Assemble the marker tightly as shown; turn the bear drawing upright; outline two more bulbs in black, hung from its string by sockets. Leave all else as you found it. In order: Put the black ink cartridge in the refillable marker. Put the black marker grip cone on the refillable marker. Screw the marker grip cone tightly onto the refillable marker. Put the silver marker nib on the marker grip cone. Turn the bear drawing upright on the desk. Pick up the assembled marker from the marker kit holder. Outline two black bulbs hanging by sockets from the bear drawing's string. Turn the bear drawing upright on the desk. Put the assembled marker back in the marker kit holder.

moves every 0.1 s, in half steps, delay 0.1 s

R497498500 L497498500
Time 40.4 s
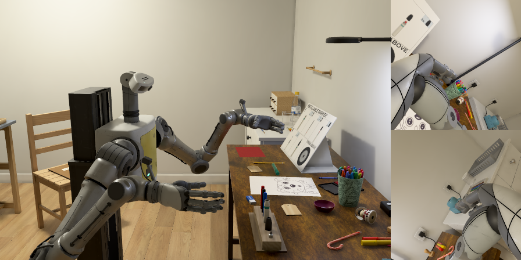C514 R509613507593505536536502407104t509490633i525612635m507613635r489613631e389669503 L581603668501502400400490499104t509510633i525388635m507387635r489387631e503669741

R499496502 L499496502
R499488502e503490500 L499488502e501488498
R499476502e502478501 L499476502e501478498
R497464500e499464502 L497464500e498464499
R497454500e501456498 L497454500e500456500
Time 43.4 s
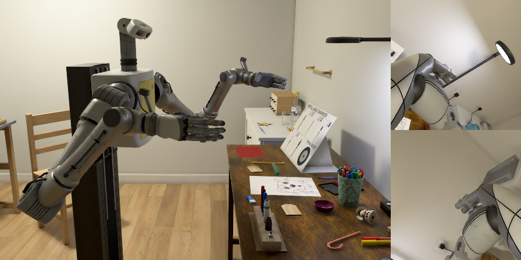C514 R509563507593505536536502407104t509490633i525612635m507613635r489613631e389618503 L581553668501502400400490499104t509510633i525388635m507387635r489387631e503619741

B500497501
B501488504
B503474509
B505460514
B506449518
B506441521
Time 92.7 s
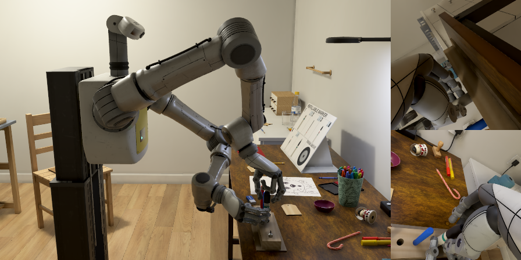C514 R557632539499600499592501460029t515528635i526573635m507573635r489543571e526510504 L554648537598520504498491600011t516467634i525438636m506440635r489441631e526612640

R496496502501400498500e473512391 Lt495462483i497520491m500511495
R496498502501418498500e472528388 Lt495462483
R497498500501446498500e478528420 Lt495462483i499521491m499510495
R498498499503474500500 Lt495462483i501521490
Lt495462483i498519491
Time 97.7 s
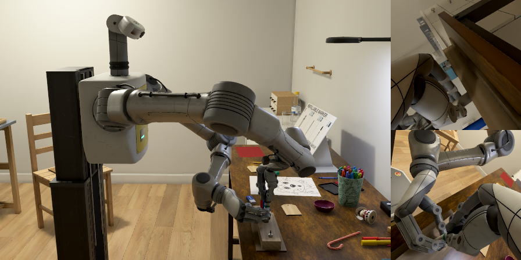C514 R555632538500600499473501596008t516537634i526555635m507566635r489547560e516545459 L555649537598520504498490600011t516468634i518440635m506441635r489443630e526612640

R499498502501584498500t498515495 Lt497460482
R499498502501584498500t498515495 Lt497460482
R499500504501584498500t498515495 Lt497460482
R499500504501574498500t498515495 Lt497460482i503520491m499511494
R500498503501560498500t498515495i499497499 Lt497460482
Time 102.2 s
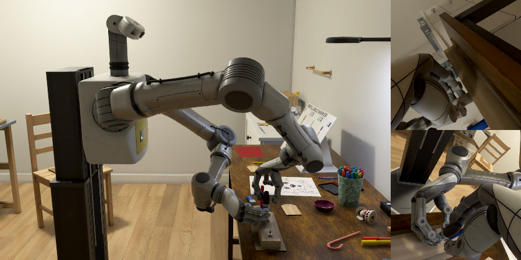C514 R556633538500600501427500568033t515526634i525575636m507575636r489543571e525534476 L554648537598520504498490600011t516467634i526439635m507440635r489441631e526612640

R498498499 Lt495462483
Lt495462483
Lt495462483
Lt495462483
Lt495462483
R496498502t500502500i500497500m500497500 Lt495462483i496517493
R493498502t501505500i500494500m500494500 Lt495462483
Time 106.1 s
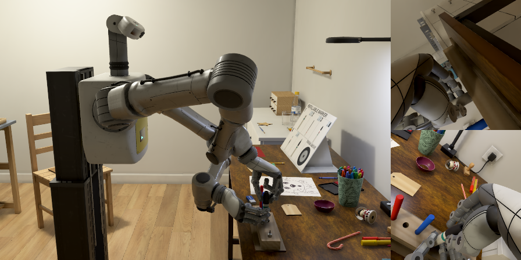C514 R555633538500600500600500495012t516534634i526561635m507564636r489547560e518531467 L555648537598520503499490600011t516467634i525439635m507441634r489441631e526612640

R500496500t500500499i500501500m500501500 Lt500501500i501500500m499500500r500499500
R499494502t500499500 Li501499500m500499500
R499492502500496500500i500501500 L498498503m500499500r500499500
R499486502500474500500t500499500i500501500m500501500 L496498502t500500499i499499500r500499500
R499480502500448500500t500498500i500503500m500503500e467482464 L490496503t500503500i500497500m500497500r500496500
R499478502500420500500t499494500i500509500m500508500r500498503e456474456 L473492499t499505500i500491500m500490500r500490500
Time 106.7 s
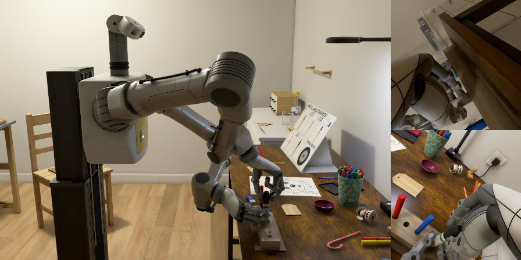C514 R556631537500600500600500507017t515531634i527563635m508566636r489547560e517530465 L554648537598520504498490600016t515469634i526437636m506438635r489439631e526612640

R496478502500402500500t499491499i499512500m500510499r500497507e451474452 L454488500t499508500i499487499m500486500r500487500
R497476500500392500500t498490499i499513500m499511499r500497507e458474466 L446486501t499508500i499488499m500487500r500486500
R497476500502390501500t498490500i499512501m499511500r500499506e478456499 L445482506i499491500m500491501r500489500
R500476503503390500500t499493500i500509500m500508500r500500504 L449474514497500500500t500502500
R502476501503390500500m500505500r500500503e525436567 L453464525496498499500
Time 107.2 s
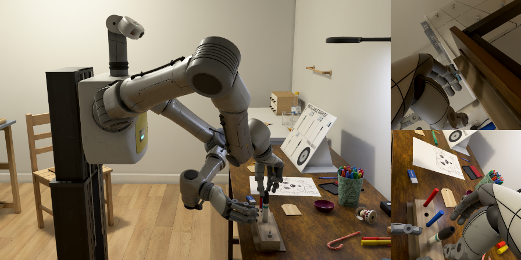C514 R555626537501600499558501581047t513518634i525581636m507582636r489543569e507522457 L543645537598521503499491600041t514479634i525421635m506422635r489421631e524615639

R500476497502390501500t500499500e537462571 L458448541493498500500t500499500m500499500
R497478490500388503500i500501500e539504548 L461436554491498498500
R495486484499388504500t500501500e540546523 L466434554490498500500
R497492475498390503500e543576510 L470440550491496498500
R497496470496392502500e543580516 L477450540493496500500
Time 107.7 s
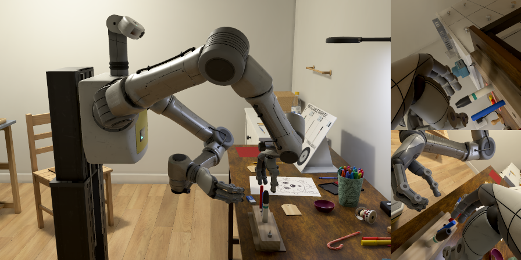C514 R555621535502600501465500594052t513517634i526584635m507585635r489543571e514517468 L533631548598521503498498600042t514478634i525420635m506420635r489420631e523615646

R497498468496390502500 L481462531
R497500470498390503500 L491478518
R498498473498390503500
R498498473497390500500 L498498503
R497498470497390500500e529492565
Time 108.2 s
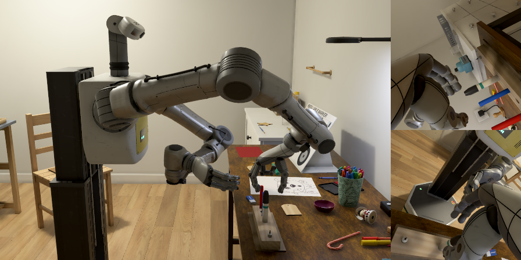C514 R555621527501600502403500525052t513517634i526584635m507585635r489543571e523528476 L530625553598521503496500600042t514478634i525420635m506420635r489420631e523614650

R496500469497390500500e522484560 L497498500498500499500
R497502470496390499500e514478551
R498504473496390499500e507476540
R498508473496390499500e503476530
R497512475497390500500e497472520
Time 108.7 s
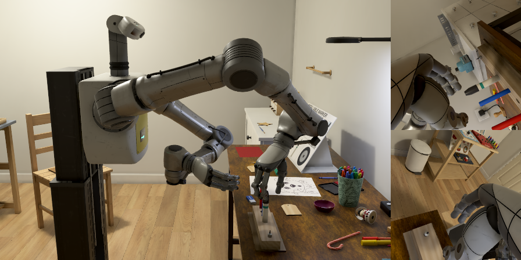C514 R555622519500600502424501435052t513517634i526584635m507585635r489543571e527523487 L530625553598521503496501600042t514478634i525420635m506420635r489420631e523614650

R495516476497388500500
R497520480497390500500 L497500500
R498522486497390498500
R497526490498390499500e488478493
R496528495498390499500e486494469
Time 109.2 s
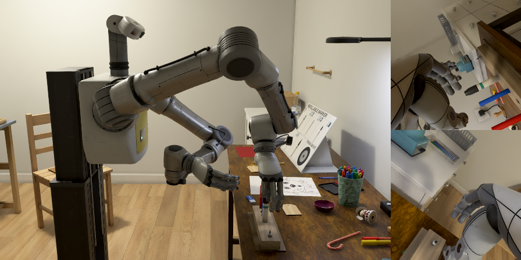C514 R555627514499600501511501401052t513517634i526584635m507585635r489543571e524516488 L530625553598521503496501600042t514478634i525420635m506420635r489420631e523614650

R497528498498390499500e482506451
R497530500501390498500e477508442
R497530500501390498500e469518426
R496530502501390498500e461528412
R496530502501390498500e449538398
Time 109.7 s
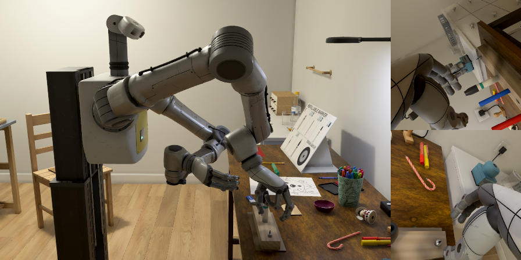C514 R555635513499600500588501453052t513517634i526584635m507585635r489543571e519516476 L530625553598521503496501600042t514478634i525420635m506420635r489420631e523614650

R494528501501394498500e440550394
R496524499501410498500e443552406
R498518499501432498500e457544432
R499508502502464497500
hold
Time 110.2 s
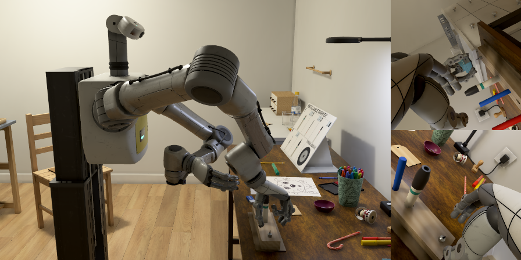C514 R555642513499600498596501527052t513517634i526584635m507585635r489543571e506526454 L530625553598521503496501600042t514478634i525420635m506420635r489420631e523614650

R498500503503498500500
hold
hold
R494516501t500502500i500498500m500498500
R490532500500498500500t501505500i500495500m500495500
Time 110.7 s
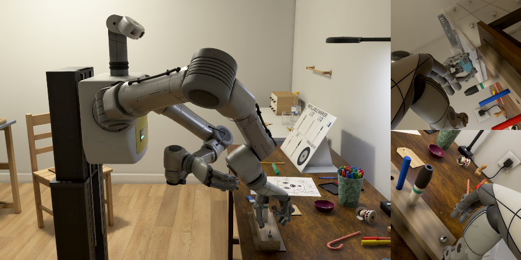C514 R555642513500600500596500529052t513517634i526584635m507585635r489543571e505528452 L530625553598521503496501600042t514478634i525420635m506420635r489420631e523614650

R490534500m500495500
R494526501t501504500i500495500m500495500
R497522500t500503500i500495500m500495500
R497520500t500503500m500495500
R499510502t500503500i500496500m500495500
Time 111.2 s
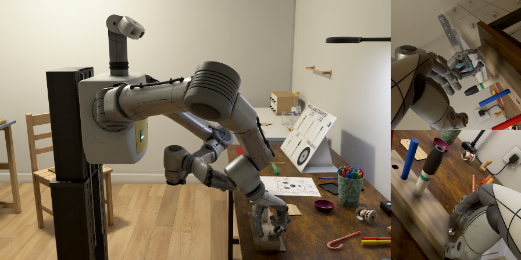C514 R554650513500600500595500530038t514523634i526577635m507577635r489543571e506535451 L530625553598521503496501600042t514478634i525420635m506420635r489420631e523614650

Rt500503500i500496500m500495500
Rt501503500i500496500m500495500
Rt501504500i500495500m500495500
Ri500495500m500495500
Rt501504500i500495500m500495500
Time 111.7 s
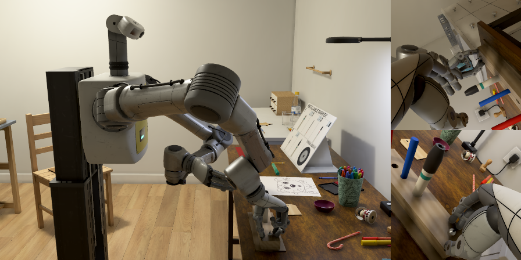C514 R554650513500600500595500530029t514526634i526572635m507569635r489543571e507536451 L530625553598521503496501600042t514478634i525420635m506420635r489420631e523614650

Rt501504500i500494500m500495500
Rt501504500i500494500m500495500
R494504501t501504500i500493499m500495500
Rt501504500i500493499m500495500
Rt501504500i499493499m500495500
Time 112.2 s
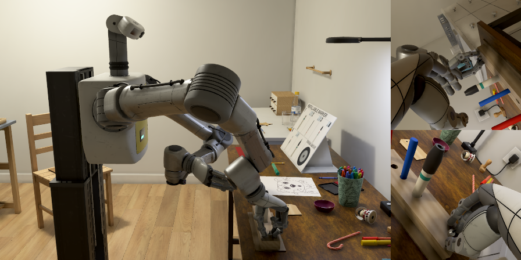C514 R554650513500600500595500530016t515532634i526566636m507561635r489543571e507536451 L530625553598521503496501600042t514478634i525420635m506420635r489420631e523614650

Rt501504500i499495500m500495500
Rt501504500i500495500m500496500
Rt501505500i500495500m500500499
Rt501505500i500495500m500501500
R494502501t500505499i499499499m500497499
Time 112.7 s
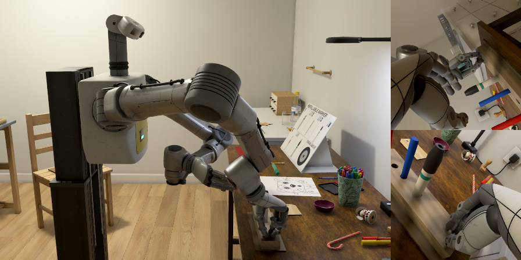C514 R554650513500600500595500530007t516535635i526558636m507557635r489543571e507536451 L530625553598521503496501600042t514478634i525420635m506420635r489420631e523614650

R496496502t501510497i499496498m500494498r500501497
R496488502t501514495i498494497m499492497r500500497
R496480502t501513496i498493497r500500497
R498474503t501514496i498491497m499493497r500500497
R499472502t501513496r500500497
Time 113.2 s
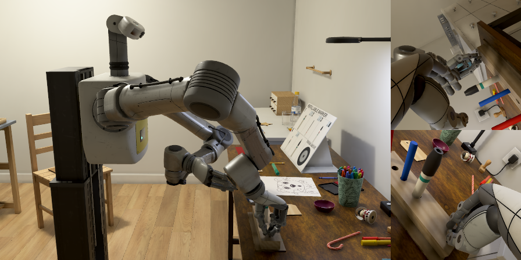C514 R554648513500600500595500530002t517538634i526559636m506554635r489544568e506534451 L530625553598521503496501600042t514478634i525420635m506420635r489420631e523614650

R499470502t501513496m500495498r500500497
R499456502t501513496i497490496r500501497
R499438502t501513496m500496498r500501497e484444508
R498416503t500513496r500501497e476426512
R498408503t500513495r500501498e466430504
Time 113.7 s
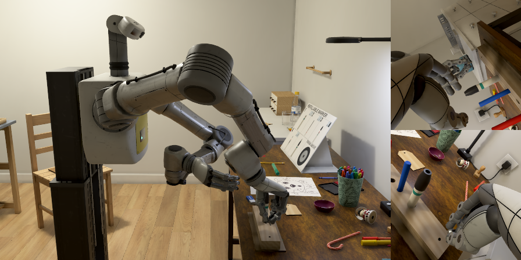C514 R554637513500600500595500530001t517538634i526558636m506553635r489545563e503526451 L530625553598521503496501600042t514478634i525420635m506420635r489420631e523614650

R498414509t500513495r500501498e467448497
R498432516t500513495r500501499e479462504
R500452530t500513496m500497499e501472518
R501472548t500513496e523482530
R502486572t500513496e546494542
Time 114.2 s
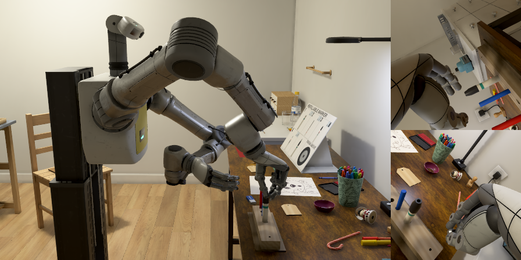C514 R554619517500600500595500530002t517538634i526558636m506553635r489546560e496513452 L530625553598521503496501600042t514478634i525420635m506420635r489420631e523614650

R501496584t500513496e558502552
R501500581t500514496e557506554
R501502568t500514496e548508549
R499504547t500513496e533510536
R500506530501500498500t500513495e523510523
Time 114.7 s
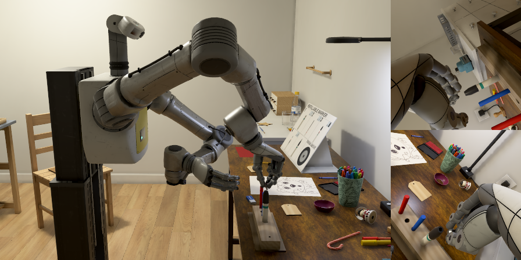C514 R555619536499600500595501530002t516538634i526558636m506553635r489546560e508512464 L530625553598521503496501600042t514478634i525420635m506420635r489420631e523614650

R499506514t500513495
Rt499513496
Rt499513496
Rt499513496
Rt499513496
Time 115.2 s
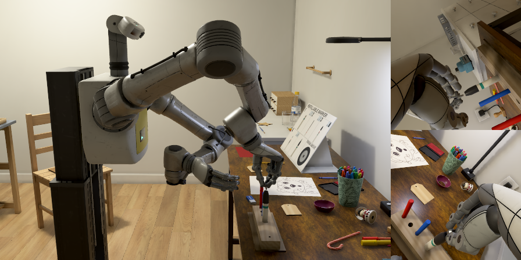C514 R555620538500600500595500530002t516538634i526558636m506553635r489546560e511514467 L530625553598521503496501600042t514478634i525420635m506420635r489420631e523614650

R500500500503500510500t499513496
R503502500504500518500t499513496
R503502500503500515500t499513496i498490496
R502502501t499513496
R497504500t499513496m500498499
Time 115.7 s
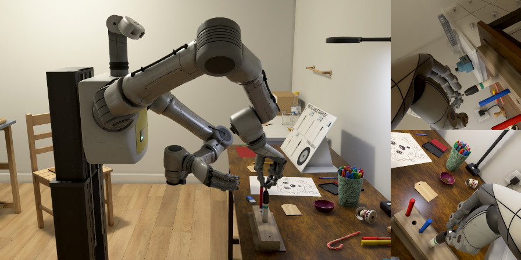C514 R555621538491600502595508530002t516538634i526558636m506553635r489546560e511512468 L530625553598521503496501600042t514478634i525420635m506420635r489420631e523614650

R496504502t499513495
R496504502t499513495
R499506502t499513496
R499506502t499513496
R499506502t498513496
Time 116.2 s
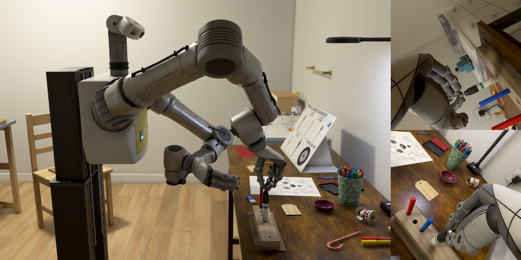C514 R555622538491600502595508530002t517538634i526558636m506553635r489546560e511513468 L530625553598521503496501600042t514478634i525420635m506420635r489420631e523614650

Rt498513496
R497502500t498513496
Rt498513496
R499502502t498513496
Rt498513496i497490496
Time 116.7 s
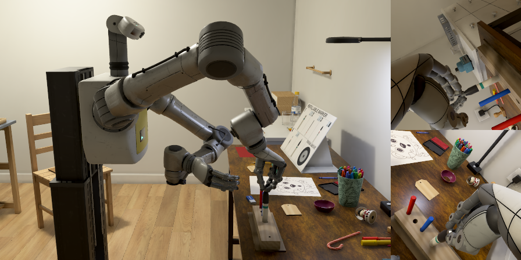C514 R555623538491600502595508530002t516538634i526558636m506553635r489546560e512514468 L530625553598521503496501600042t514478634i525420635m506420635r489420631e523614650

Rt498513496
Rt498513496
Rt498513496
R496500502t498516495i497489495m500496498
R496504502t499519493i497487494m500495497
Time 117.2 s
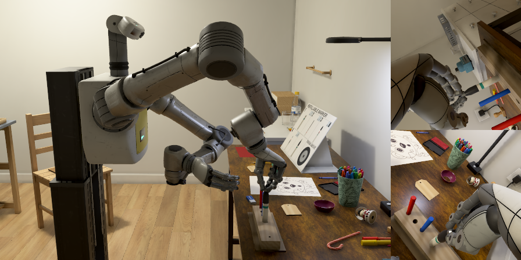C514 R556624538491600502595508530002t516538634i526558636m506553635r489546560e512514468 L530625553598521503496501600042t514478634i525420635m506420635r489420631e523614650

R497510500t499520493
R499512502t499521492i496486494m499494497
R497514500t499521493m499495498
R497514500t499521493
R498514499t499520492i496485494m500497499
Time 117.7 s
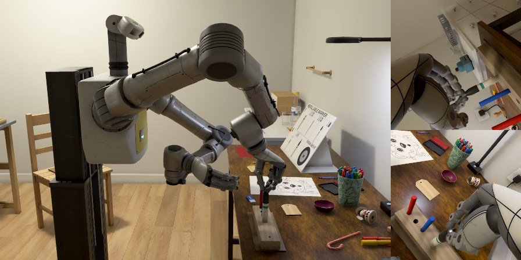C514 R555625538491600503595508530000t517539634i526558635m506551634r489546560e513515468 L530625553598521503496501600042t514478634i525420635m506420635r489420631e523614650

R498514499t499520492
R498516499t499520492m500498499
Rt502521493i497488496m500494497
R496516499t502521493m500494497
Rt502521493
R496516499t502521492
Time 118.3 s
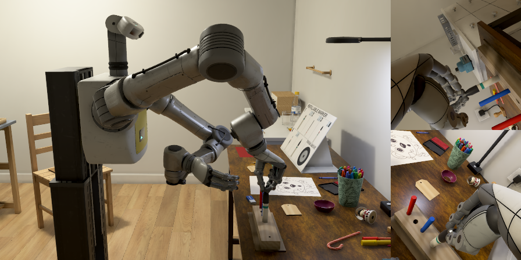C514 R556625538491600503595507530000t517538634i526558636m507550633r489546560e513516468 L530625553598521503496501600042t514478634i525420635m506420635r489420631e523614650

Rt502522492
Rt502522492
R497516498t502522492
Rt502522492
Rt501518494i498490496r500501500
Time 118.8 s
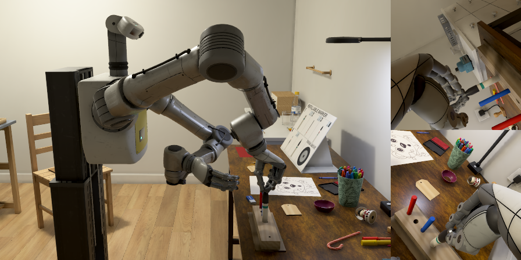C514 R556625538492600503595507530000t516538634i526558636m507549633r489546560e513516468 L530625553598521503496501600042t514478634i525420635m506420635r489420631e523614650

Rt501514496i499498499m500499499r500500501
Rt497495502i501516503m501512504r500494513
Rt494473503i502537503m502540507r499501545
Rt493462502i499546499m501556505r498535567
Rt494460497i499530498m499545500r498565554
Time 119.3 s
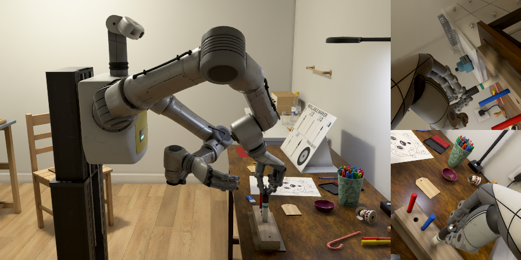C514 R555627538491600503595508530022t515531636i527575639m508563637r490539578e513517468 L530625553598521503496501600042t514478634i525420635m506420635r489420631e523614650

Rt496475496i497519496m498523498r498558525
Rm498512497r502536502
Ri499506498m499506498r502516498
hold
R498494503t500502501i500501500m500499500r500499499 L501500506500502500500t500502500i500498500m500498500r500498500
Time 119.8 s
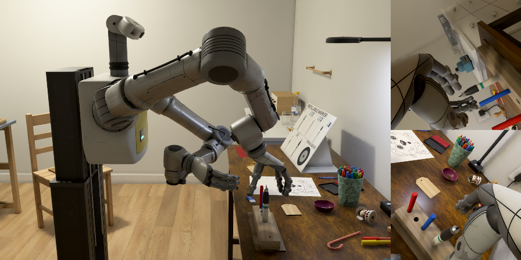C514 R555627538491600502595508530104t509491633i525611635m506612636r488610632e513517468 L530625553598521503496501600042t514478634i525420635m506420635r489420631e523614650

R499470504t501506501i500497500m500495500r500493500 L513504525496512502500t499505500i500495500m500495500r500495500e512464557
R499448504501500498500t501509501i500494500m500492500r500490500 L528512549491524506500t499509500i500492500m500492500r500492500e514432614
R497450500507502500500t502509500i500491500m500490500r500490500 L545516580490536513500t498510500i500490500m500490500r500490500e505392668
R496468495514504501500i500490500m500490500r500490500 L557520599496542522500t498511500i500489500m500489500r500489500e485362690
R495484486524506501500i500490500m500489500r500490500 L566520608504542531500t498511500i500489500m500489500r500489500e466344683
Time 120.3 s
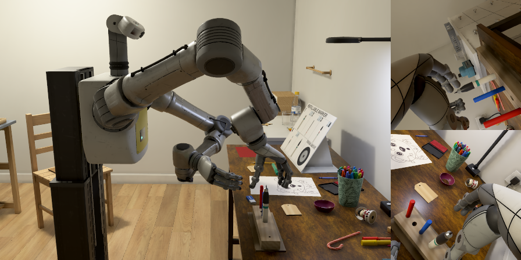C514 R556619538491600504595507530089t510499635i525604636m506604635r489602631e510512466 L535628561596525488511505599058t513486634i525412636m507412636r489411631e525603669

R496494482530508500500t501503499i500490500m500489500r500489500 L567518609512538537500t498511500i500489500m500489500r500489500e448354654
R493500477537510501500t501506500i500490500m500489500r500495500 L566516608518532542500t498511500i500490500m500489500r500489500e439378622
R494502475540510500500t501509500i500496500m500495500r500495500 L563514609523528543500t498511500i500490500m500489500r500490500e438412591
R494504475543510500500t502510500i500496500m500496500r500496500 L560514606526524545500t498510499i500493500m500490500r500490500
R494508478544510498500t500501500 L558516602529520547500i500494499
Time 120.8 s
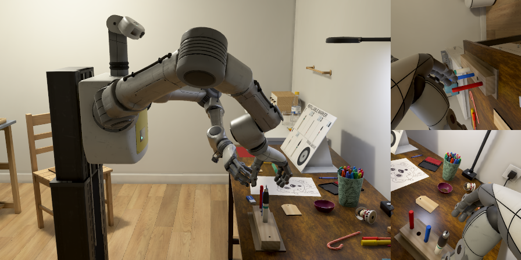C514 R555617535492595531597500524065t511507634i525589636m506588636r489590631e500519452 L551634587576554465540504592094t510504634i525394636m507394636r489393631e512571705

R494512478544510498500t500507500i500493499m500495499 L554516597529516547500
R494514478543510500500t500502500i500498500m500499500 L552516593529514547500
R493516480544512501500t501504500 L549518590529514547500
R492518481544512501500i500502500 L549520588529512547500
R492520481543512500500 L546524585532510547500
